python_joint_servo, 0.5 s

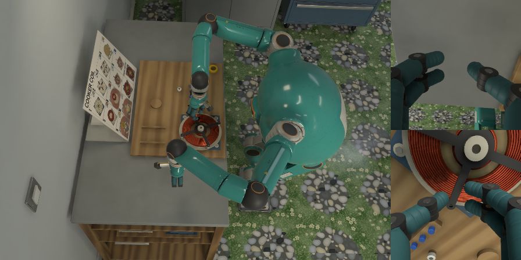R joints 122 39 -79 106 100 -85 43, 415 28 90, -1 1 -100, 64 77 0, 17, tips 0 -17 145, 12 17 146, -12 18 146. L joints 132 97 -100 106 -72 87 -49, 471 369 145, -1 0 -100, 12 -99 0, 26, tips 0 22 145, 12 -21 146, -12 -21 146. Torso joints 381. Base. Camera 410 985 1552, 0 -51 -86, -100 -8 4
right.servo_j([2.133, 0.684, -1.373, 1.848, 1.737, -1.491, 0.750])
right.gripper.move(0.017)
right.move_thumb(0.000, -0.017, 0.145)
right.move_index(0.012, 0.017, 0.146)
right.move_middle(-0.012, 0.018, 0.146)
left.servo_j([2.308, 1.691, -1.744, 1.857, -1.260, 1.515, -0.848])
left.gripper.move(0.026)
left.move_thumb(0.000, 0.022, 0.145)
left.move_index(0.012, -0.021, 0.146)
left.move_middle(-0.012, -0.021, 0.146)
torso.move(0.381)
base.move(0.000, 0.000, 0.000)

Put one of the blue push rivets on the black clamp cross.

right.servo_j([2.059, 0.940, -1.423, 1.930, 1.720, -1.447, 1.175])
right.gripper.move(0.001)
right.move_thumb(0.000, -0.011, 0.144)
right.move_index(0.012, 0.011, 0.145)
right.move_middle(-0.012, 0.012, 0.145)
left.servo_j([2.298, 1.686, -1.750, 1.854, -1.262, 1.505, -0.850])
left.gripper.move(0.025)
torso.move(0.384)
